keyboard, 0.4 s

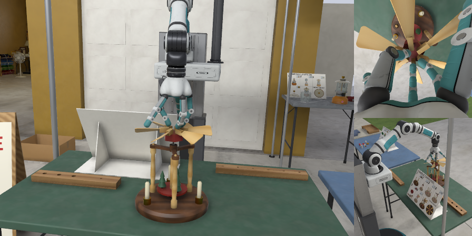R 0 243 1007, 0 100 0, 90 0 -43, 26, tips 0 -21 147, 112 -36 130, 12 17 147, -12 17 147, -113 -37 129. Base. Camera 529, 1 22 98, 100 -3 0

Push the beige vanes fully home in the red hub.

> r20 x1 thumb 0 1 0
